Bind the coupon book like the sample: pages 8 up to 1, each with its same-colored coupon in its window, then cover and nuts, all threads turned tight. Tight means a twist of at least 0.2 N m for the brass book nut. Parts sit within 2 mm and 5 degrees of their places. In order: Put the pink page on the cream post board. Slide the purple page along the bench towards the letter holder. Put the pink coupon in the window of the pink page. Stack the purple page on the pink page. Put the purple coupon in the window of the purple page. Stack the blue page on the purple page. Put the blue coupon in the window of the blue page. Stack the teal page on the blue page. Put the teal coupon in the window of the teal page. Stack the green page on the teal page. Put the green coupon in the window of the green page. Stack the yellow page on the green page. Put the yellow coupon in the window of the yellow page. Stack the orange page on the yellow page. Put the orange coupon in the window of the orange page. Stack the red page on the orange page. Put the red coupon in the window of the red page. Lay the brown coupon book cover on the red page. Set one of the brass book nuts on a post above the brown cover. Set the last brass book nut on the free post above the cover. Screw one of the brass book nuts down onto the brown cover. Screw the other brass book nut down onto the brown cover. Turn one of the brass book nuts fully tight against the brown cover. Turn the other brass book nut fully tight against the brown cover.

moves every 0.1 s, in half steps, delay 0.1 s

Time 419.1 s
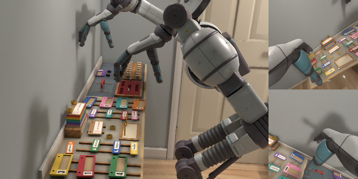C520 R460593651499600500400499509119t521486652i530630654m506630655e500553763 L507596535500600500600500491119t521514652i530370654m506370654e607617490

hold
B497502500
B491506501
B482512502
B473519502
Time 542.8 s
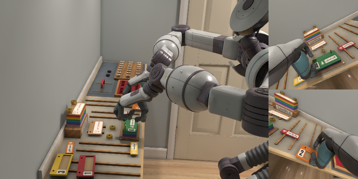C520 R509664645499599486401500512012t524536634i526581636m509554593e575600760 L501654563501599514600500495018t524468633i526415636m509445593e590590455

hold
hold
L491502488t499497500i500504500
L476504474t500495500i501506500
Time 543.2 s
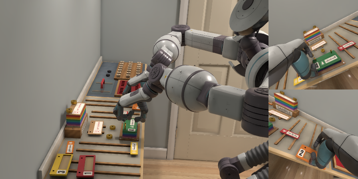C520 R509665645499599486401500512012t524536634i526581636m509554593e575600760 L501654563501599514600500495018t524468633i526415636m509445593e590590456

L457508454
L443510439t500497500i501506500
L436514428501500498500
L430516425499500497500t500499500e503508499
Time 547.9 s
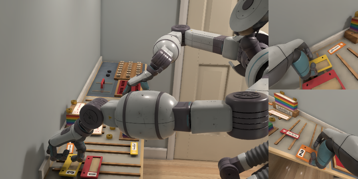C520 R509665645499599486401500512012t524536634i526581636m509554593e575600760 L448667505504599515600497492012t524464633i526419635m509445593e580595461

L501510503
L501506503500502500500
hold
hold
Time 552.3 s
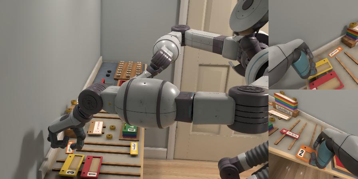C520 R509665645499599486401500512012t524536634i526581636m509554593e575600760 L448652504505599514599496489010t524464634i526420635m509447591e582590460

L535472428500494504500e553508468
L533482431501494503500e547508474
L524488451e533506482
L514494471500498500500
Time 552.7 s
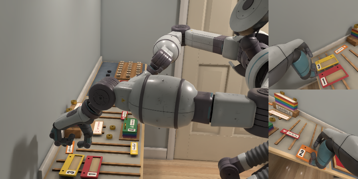C520 R509664645499599486401500511012t524536634i526581636m509554593e575600760 L455644490501599514600500494017t524468633i526416635m509446593e592590454

L505498487
hold
hold
hold
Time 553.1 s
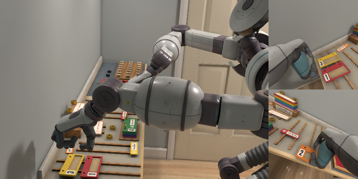C520 R509665645499599486401500512012t524536634i526581636m509554593e575600760 L457644486501599514600500495017t524468633i526416635m509446593e595591453

L500498500
hold
L500500500
hold
Lt500499500i500501500
L495510509i499500500
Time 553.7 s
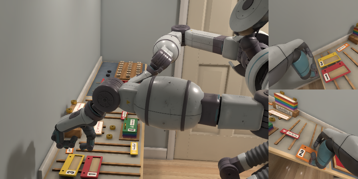C520 R509665645499599486401500512012t524536634i526581636m509554593e575600760 L457643486501599514600500495017t524468633i526416635m509446593e595591453

L491524520t500497499i500502499m500500499
L483542534500502500500t500498500i500502500m500499500
L473558547499504502500i500501500
L470568556500506500500t501497499i501503499m500500498
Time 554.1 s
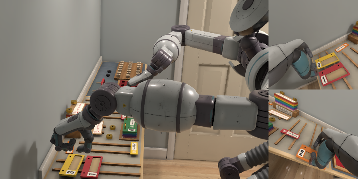C520 R509665645499599486401500512012t524536634i526581636m509554593e575600760 L454650491501599514600500494014t524466633i526418635m509446592e592591454

L470568556500508500500t500499500i500501500m500500501
L475560548i500501500m500501500e466518519
L482544536t500502501i500499501m500500501
L489528523t500501500i500501500
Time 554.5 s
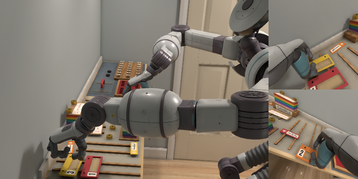C520 R509665645499599486401500512012t524536634i526581636m509554593e575600760 L448664502502599514599499490012t524464633i526419635m509446593e583594459

L492518514i500500501
L496510507
hold
hold
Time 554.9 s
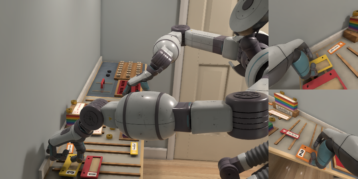C520 R509665645499599486401500512012t524536634i526581636m509554593e575600760 L447667505502599514599500490013t524465633i526419636m509446593e580595461

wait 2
L501508503
L501516503
L502518501
L500514500t500498500i500502499
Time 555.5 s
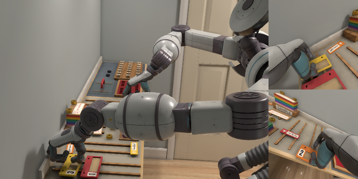C520 R509665645499599486401500512012t524536634i526581636m509554593e575600760 L447669505501599514599500490013t524465633i526419636m509446593e580595461

L500508500t500495500i501505500
Li501505500
Li501505500
Li500505500
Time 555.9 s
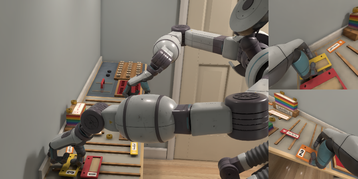C520 R509665645499599486401500512012t524536634i526581636m509554593e575600760 L447671505501599514599500490007t524461633i527423635m509446593e580596461

Lt500502499i500501499
Lt500499498i500503498m500500498
Lt501495497i501505497m500501496
L502498501
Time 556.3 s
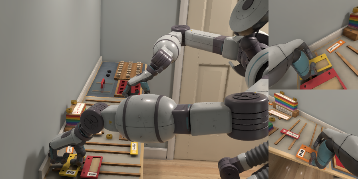C520 R509665645499599486401500512012t524536634i526581636m509554593e575600760 L447671505501599514599500490007t524463633i527425635m509446592e580596461

L506486506t501493498i501506498m500500496
L510474515i501507498m500500496
L527472537t501492498m500500496
L544474560m500500496
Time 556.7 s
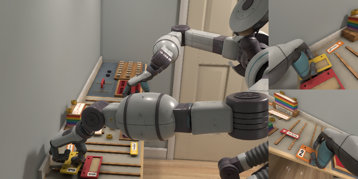C520 R509665645499599486401500512012t524536634i526581636m509554593e575600760 L448668507501599514599500490006t524462633i527425635m509446587e581594460

L554472575t501492497m500500496e518492489
L557470582e520492489
L558474583498498499500m500500496e517490491
L558472583498496499500e510486494
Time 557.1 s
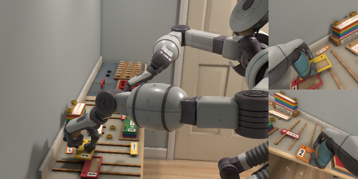C520 R509665645499599486401500512012t524536634i526581636m509554593e575600760 L459662522501599514599500490006t524462634i527425636m509446582e585592458

L559472585501496498500e505490499
L559474585m500498499
L560480584501498498500
L560486584
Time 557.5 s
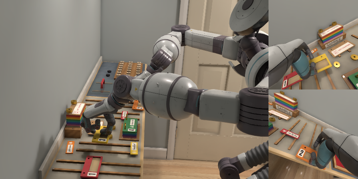C520 R509664645499599486401500512012t524536634i526581636m509554593e575600760 L472656541501599514600501492006t524462634i527425636m509446579e587590457

L561492586501498498500e482494511
L560496588500498500500e476498514
L559502585500498500500
L555500581
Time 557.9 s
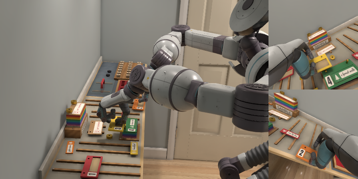C520 R509665645499599486401500512012t524536634i526581636m509554593e575600760 L487654562500599514600501495007t524462634i527425636m509444579e582587460

L548502565
L536502549
L521504531
L511508518
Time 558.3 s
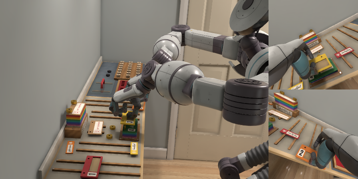C520 R509665645499599486401500512012t524536634i526581636m509554593e575600760 L495654574500599514600501495007t524462634i527425636m509444579e578586463

L505506507
hold
L500500500
hold
hold
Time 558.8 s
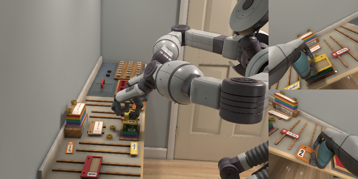C520 R509665645499599486401500512012t524536634i526581636m509554593e575600760 L497655576500599514600500495007t524462634i527425636m509444579e576586464

hold
L497504501501498498500
L496508500501496498500e494508503
L496508500e494510503
L498506499
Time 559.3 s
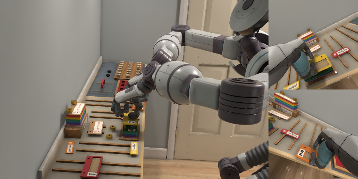C520 R509665645499599486401500512012t524536634i526581636m509554593e575600760 L496656577501599514600499497007t524462633i527425636m509444579e576587465

L502504501
L503504499
L504504500
L504504500
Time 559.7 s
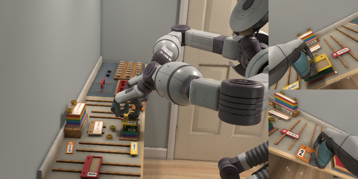C520 R509665645499599486401500512012t524536634i526581636m509554593e575600760 L497656576501599514600500497007t524462633i527425636m509444579e576587465

L503508499
L498508499
L497504501
hold
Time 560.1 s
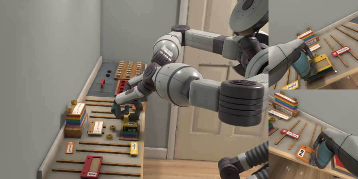C520 R509665645499599486401500512012t524536634i526581636m509554593e575600760 L497658576501599514600499496007t524462633i527425636m509444579e576587465

hold
L500500500
L500502500
L500512500
L500524500
L500526500
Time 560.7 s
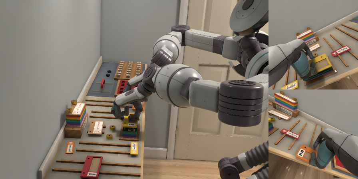C520 R509665645499599486401500512012t524536634i526581636m509554593e575600760 L497660577501599514600499496007t524462633i527425636m509444579e576588465

L500522500t501494498i501505498
L500514500498498499500t500498499i500502499
Lt500501500i500499500
hold
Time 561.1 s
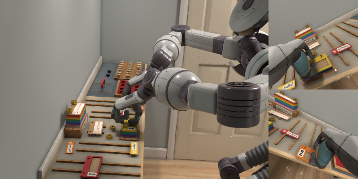C520 R509665645499599486401500512012t524536634i526581636m509554593e575600760 L497663576501599514600499497007t524462633i526425636m509444579e575589465

L500496500t500502500i500498500
L500482500i500498500m500500501
L500466496t500501500i499497500m500501506
L506460482t500504500i499495500m500502509
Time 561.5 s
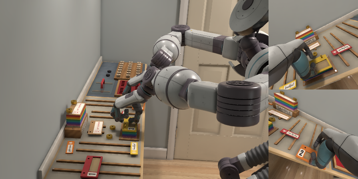C520 R509665645499599486401500512012t524536634i526581636m509554593e575600760 L497661576501599514600499497010t524464633i526423636m509444579e575588465

L509464464t500506500i499493499m500502509e540498470
L516480437t500504500m500500507e562512457
L520496414m500500505e580520450
L521512404t500499500
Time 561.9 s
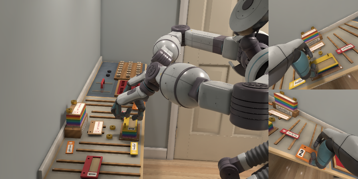C520 R509665645499599486401500512012t524536634i526581636m509554593e575600760 L500655563501599514600499497017t524468633i525416635m509446591e588589457

L521526404502498501500
L519538412m500500501
L518544421
L515540435
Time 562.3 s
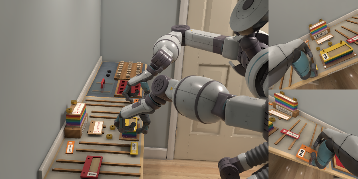C520 R509665645499599486401500512012t524536634i526581636m509554593e575600760 L504661546500599514600500498016t524468633i525416635m509446592e603593450

L511530449
L507520467
L505512480
L502506492
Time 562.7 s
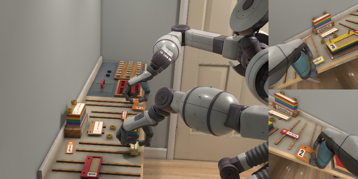C520 R509665645499599486401500512012t524536634i526581636m509554593e575600760 L506667536500599514600500498016t524467633i525416635m509446593e613597446

hold
hold
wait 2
L497508501
L496516502
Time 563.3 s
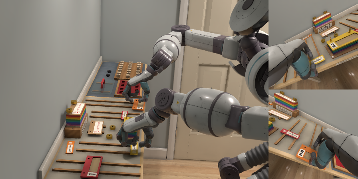C520 R509665645499599486401500512012t524536634i526581636m509554593e575600760 L506668535500599514600500498016t524467633i525416635m509446593e614597446

L499518502
L500514500t500499500i500501500
Lt501495500i501505500
L499502502497500501500
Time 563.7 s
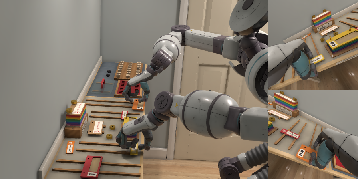C520 R509665645499599486401500512012t524536634i526581636m509554593e575600760 L506671536501599514600500498016t524467633i526416635m509446593e613597446

L499500502t500496500i500505500
L500500500500500500500i500505500
Lt500503500i500501500
Lt500500499i500502499m500500498
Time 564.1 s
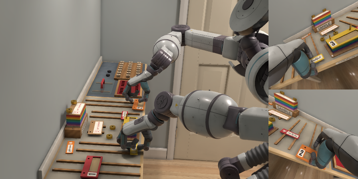C520 R509665645499599486401500512012t524536634i526581636m509554593e575600760 L506671536500599513600500498010t524464634i526421636m509446593e613597446

L500500500m500501496
L499498502t500497499i500503499
L499484506m500500496
L499468513t500497499m500500496
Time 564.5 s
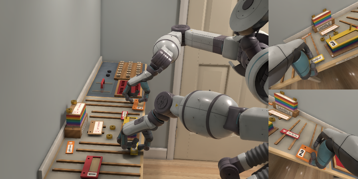C520 R509665645499599486401500512012t524536634i526581636m509554593e575600760 L506671536500599513600500498010t524464633i526422635m509447589e613597446

L500450535i501504499m500500496e479492509
L499442557m500500496e460486514
L495446576500502500500m500500496e441478521
L493454588503504499500t500496499m500499497
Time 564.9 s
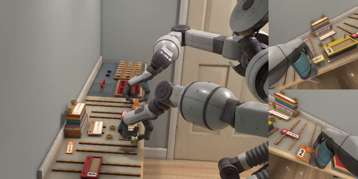C520 R509665645499599486401500512012t524536634i526581636m509554593e575600760 L506661543500599514600500498010t524465633i526422635m509447585e608595448

L493472595503504499500
L495488596503504499500m500498498
L494500594e417484544
L495506585e426492540
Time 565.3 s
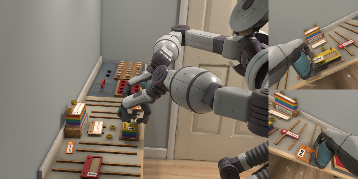C520 R509665645499599486401500512012t524536634i526581636m509554593e575600760 L504654563501599515600500496010t524464634i527422636m509445582e591589455

L496520558
L499528534
L499528513
L500520504
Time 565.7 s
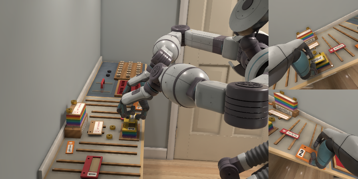C520 R509665645499599486401500512012t524536634i526581636m509554593e575600760 L503658577501599515600499495011t524464634i527422636m509444580e579588462

L500512500
hold
hold
hold
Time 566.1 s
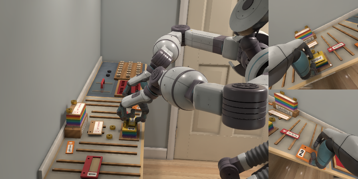C520 R509665645499599486401500512012t524536634i526581636m509554593e575600760 L503661578501599516600500495011t524464634i527422636m509444580e578589463

hold
R500508500 L499504502501498503500t501494498i501506498
R499516502 L498508503502494504500t501493497i501507497
R499518502 L499508502m500500499
R500516500t500501500i500498500 L500504500t501492497i501508496
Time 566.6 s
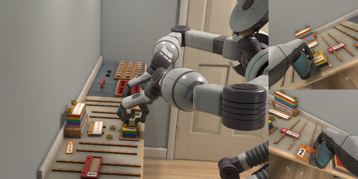C520 R509667646499599486401500512012t524536634i526581636m509554593e575601760 L503662578499599517600501498011t524464634i527422636m509444580e578590463

Rt500504500i501495500 L501502498499500502500
R500502500502500501500i501495500 L502502497m500500499
Ri501495500 L503502495
Rt500502500i501495500 L503502495
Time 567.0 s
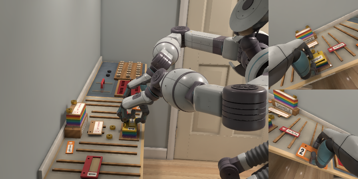C520 R509668646498599487401500512006t524539634i527577636m509554593e575602759 L503662578498599516600502498011t525464633i526422636m509444579e578590463

Rt500497500i500499500 L501502498
Rt500500498i500497498m500500499 L498504503t500494498i501506497
Rt500504497i500496497m500500496 Lt500498499i500502499
R499498497t501508497i501492497 Lt500501500i500499500
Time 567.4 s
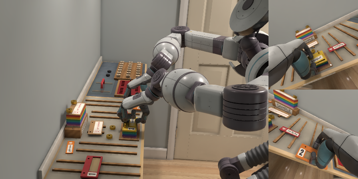C520 R509668646498599487401500512007t524537633i527574635m509554591e575602759 L504663578499599516600502498011t525464633i526422636m509444579e578590463

R496486491m500500496
R493472480m500500496 L500500500t500502500i500499500
R484464452500496500500m500500496e462476466 L498484499i500498500
R478460422500494500500m500500496e440474444 L499468495t500504500i499496500
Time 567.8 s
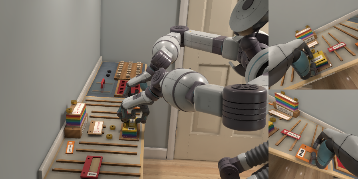C520 R508664642498599487401500511006t524537634i527574636m509555587e573601758 L504662578499599516600502498013t525466633i526421636m509444579e578590463

R471458407500492500500m500500496e433476433 L496462479498502499500i499494500m500501506
R472460405500492500500e434480427 L495468460498504496500t500501501m500502509
R476464419500494500500m500500496e447480437 L492478447498504496500i500498500m500501510
R482472439e459486446 L492492442t499499500m500500507
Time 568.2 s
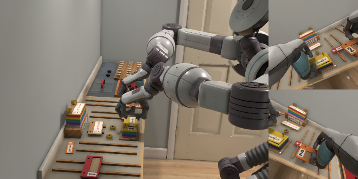C520 R502656623499599487400500506006t524537634i527574636m509555582e560596744 L503655572500599515600500496017t525468633i525416636m509446586e582587460

R486480460e474490464 L494494455498502499500m500499505
R493490475m500501498e486494480 L497498470
R497494489 L496498486m500500502
hold
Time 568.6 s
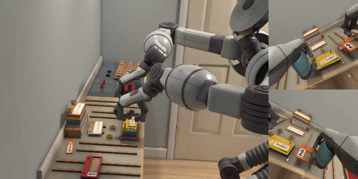C520 R500652615499599487400500505007t524537634i527574636m509555579e553593735 L501654563501599514600500495017t524468633i526416636m509445592e590588456

L500500500
hold
hold
hold
L503502518
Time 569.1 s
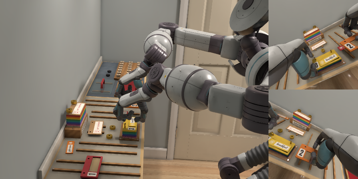C520 R500652615499599487400500505007t524537634i527574636m509556578e553593735 L501654562501599514600500495017t524468633i526416636m509446592e590588456

L506504538500498500500e470498515
L509506561500496500500e449500528
L511510573499494502500
L508520562
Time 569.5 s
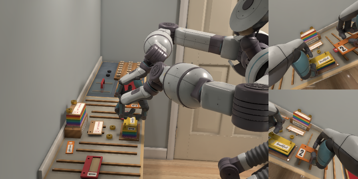C520 R500652615499599487400500505007t524537634i527574636m509556578e553594735 L503655572501599514600500497017t524468633i526416636m509446592e584588459

L507532539500498500500
L503530515
L501524503
L501514498
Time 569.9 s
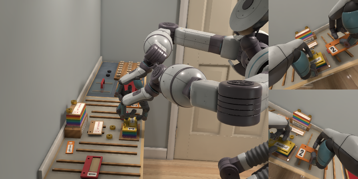C520 R500652615499599487400500505007t524537634i527574636m509556578e553593735 L504661579500599514600500498017t524468633i526416636m509446592e575588465

hold
hold
hold
L500502500
hold
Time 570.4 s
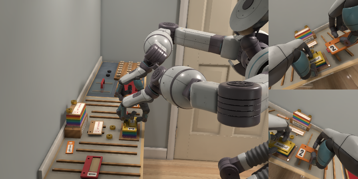C520 R500652615499599487400500505007t524537634i527574636m509556578e553593735 L504662579500599514600500498017t524468633i526416636m509446592e575588465

L500504500
hold
L500504500
L500504500
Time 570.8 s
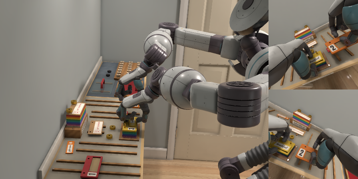C520 R500652615499599487400500505007t524537634i527574636m509556578e553593735 L504663579500599514600500498017t524468633i526416635m509446592e575589465

L500500500
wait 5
Lt500499500i500501499
Lt500496500i500505500
Lt500495500
Li500505500
Li501505500
